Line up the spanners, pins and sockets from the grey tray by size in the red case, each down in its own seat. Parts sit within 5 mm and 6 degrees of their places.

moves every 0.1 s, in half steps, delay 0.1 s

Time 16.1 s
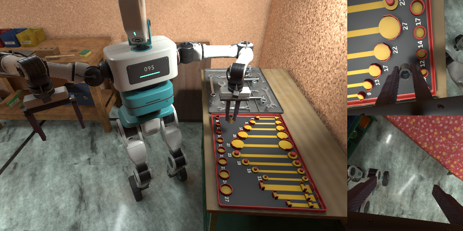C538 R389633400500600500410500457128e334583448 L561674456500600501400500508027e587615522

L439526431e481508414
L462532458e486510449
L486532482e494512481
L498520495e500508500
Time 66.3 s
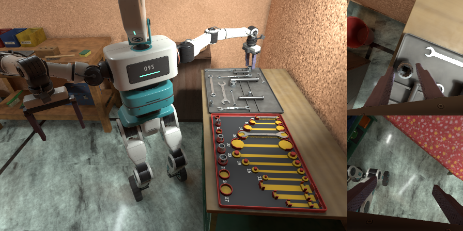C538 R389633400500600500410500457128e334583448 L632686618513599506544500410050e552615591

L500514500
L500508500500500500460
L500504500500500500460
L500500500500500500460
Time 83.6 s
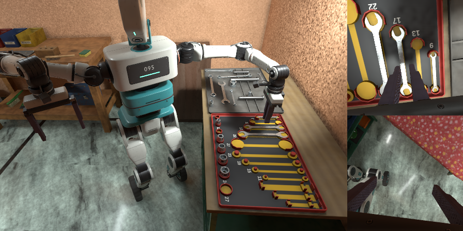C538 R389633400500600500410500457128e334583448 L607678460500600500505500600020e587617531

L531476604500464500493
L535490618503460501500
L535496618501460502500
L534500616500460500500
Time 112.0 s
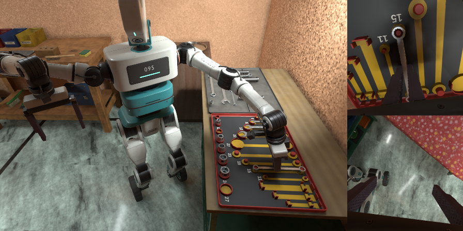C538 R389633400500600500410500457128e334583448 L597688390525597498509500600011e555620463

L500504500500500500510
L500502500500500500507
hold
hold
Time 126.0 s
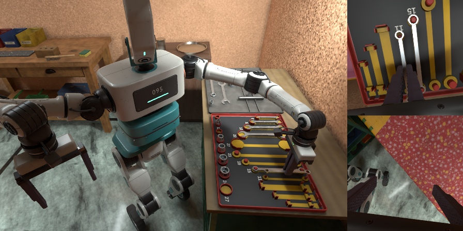C538 R418633338500600500420500440128e355583374 L603682381499600501508499600009e582620453

hold
hold
hold
L501504502
L501510502
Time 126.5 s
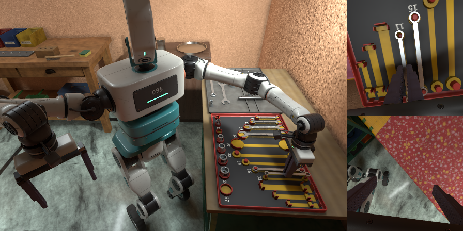C538 R418633338500600500420500440128e355583374 L603684381500600500508500600009e582621452

L501518502
L501522502
L500520500
L500514500
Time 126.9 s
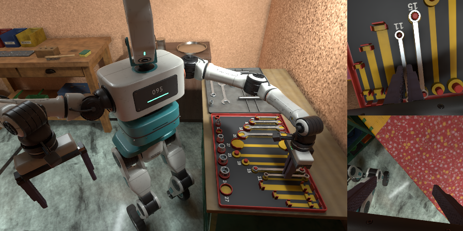C538 R418633338500600500420500440128e355584374 L603688381500600500508500600009e582623453

L500508500
L500506500499500498510
L500502500500500500507
hold
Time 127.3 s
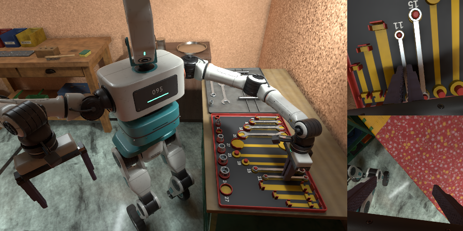C538 R418633338500600500420500440128e355583374 L603690381500600500508500600009e581624453

hold
hold
L500492500
L500480500
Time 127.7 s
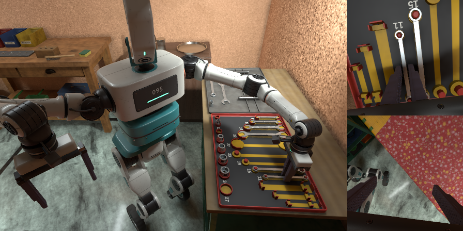C538 R418633338500600500420500440128e355584374 L603690381500600500508500600016e581624453

L500462500
L499450503
L500446520500496500500
L499448542500492500500
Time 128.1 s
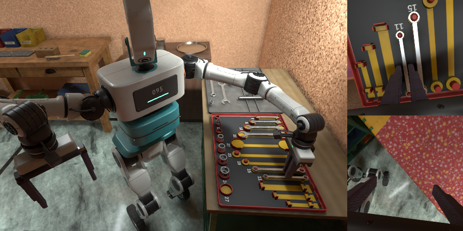C538 R418633338500600500420500440128e355583374 L603684381500600500508500600016e582621453

L497460576500486500500
L495474603500480500538
L493490617501478502500
L492498620501478502500
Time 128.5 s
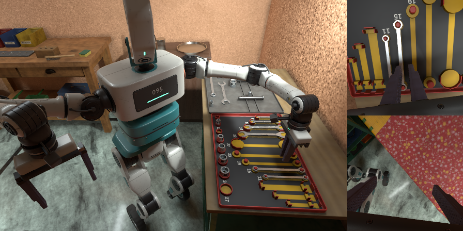C538 R418633338500600500420500440128e355584374 L602674396501600499498501600016e587618470

L492502620501478502500
L493500621501476502500
L493502621503476501500
L493502621503476501500
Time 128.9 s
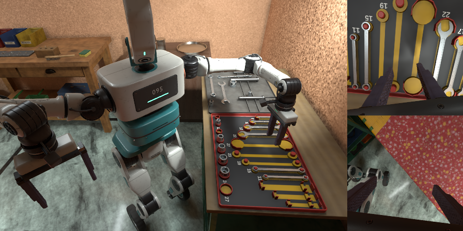C538 R418633338500600500420500440128e355584374 L600673422501600499481501598054e588618496

L492502620501478502500
L492500620501478502500
L495500621501476502500
L494500619501476502500
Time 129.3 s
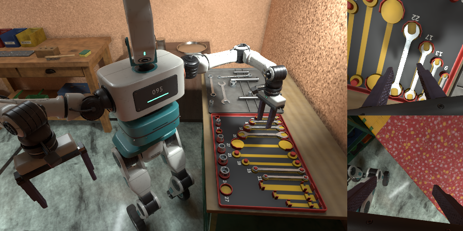C538 R418633338500600500420500440128e355584374 L598673449501600499464501593054e580614522

L494500619501478502500e428476593
L494500619501478502500
L494500619501476502500
L493500621503476501500
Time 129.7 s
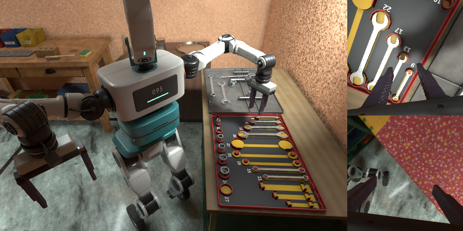C538 R418633338500600500420500440128e355583374 L597673475501600499448501586054e563609543

L492500620503478501500
L492500620501478502500e411488546
L495500621500478500500e410496540
L495500621502478499500e417496530
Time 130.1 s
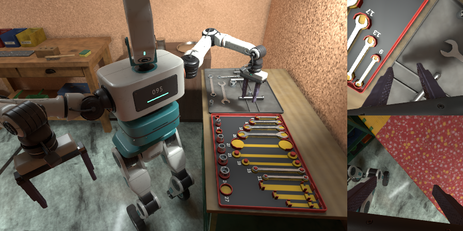C538 R418633338500600500420500440128e355584374 L595673501500600499434500575054e543604556

L494500619502476499500e425496523
L494500619503476501500e435496516
L494500619503478501500e441494511
L494500619500478500500e450496507
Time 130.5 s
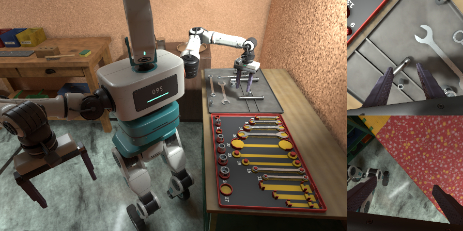C538 R418633338500600500420500440128e355583374 L593673527500600499422501563054e525604561

L494502619500476500500e459502505
L495508616502478499500e471506504
L496518605503480501500e486506502
L495528588503482501500e492510501
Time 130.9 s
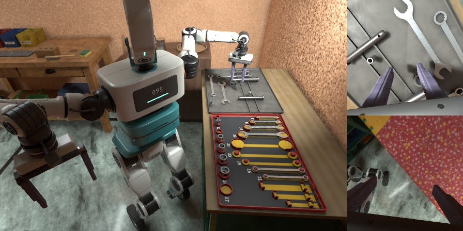C538 R418633338500600500420500440128e355584374 L591674553500600499413501548054e516604562

L497532556502490499500
L499530527502496499500
L501518508502498499500
L503506501
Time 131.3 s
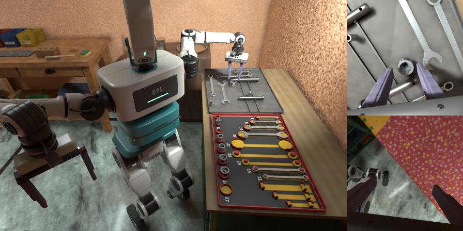C538 R418633338500600500420500440128e355584374 L590681567500600499409500541054e515607562

hold
hold
L500508500
L498516501
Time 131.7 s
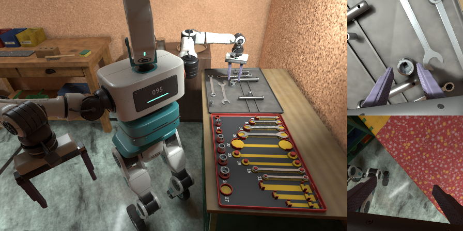C538 R418633338500600500420500440128e355584374 L590682567500600500408500540054e516607562

L498524501
L500526500
L500524500
L502520499
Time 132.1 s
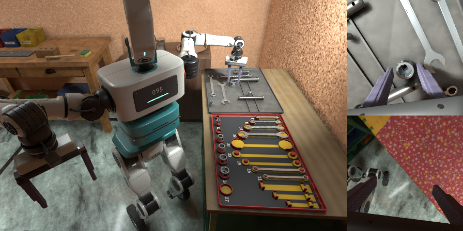C538 R418633338500600500420500440128e355584374 L590687567500600500408500540054e516609562

L500514500
L500508500500500500460
L501504502500500500460
L500502500500500500460
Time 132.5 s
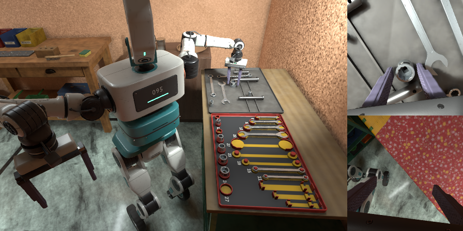C538 R418633338500600500420500440128e355584374 L590689567500600500408500540054e516610563

L500500500
hold
L500500500500500500490
L500498500500500500490
L500488500500500500490
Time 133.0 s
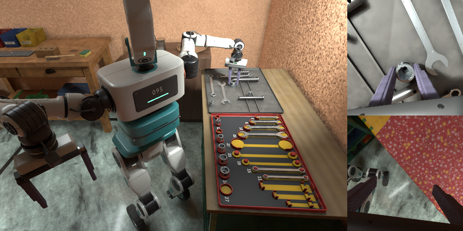C538 R418633338500600500420500440128e355584374 L590690567500600500408500540040e516610562

L500474500e500496500
L500452500e496490500
L498436495
L494440472
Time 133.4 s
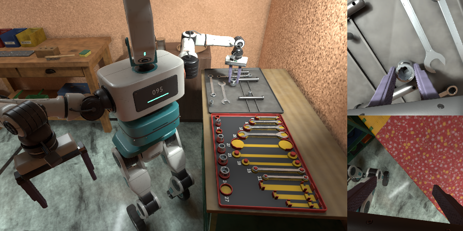C538 R418633338500600500420500440128e355583374 L590684567500600500408500540040e516609562

L492456442
L491472412
L486484390e504492498
L482492381e506498499
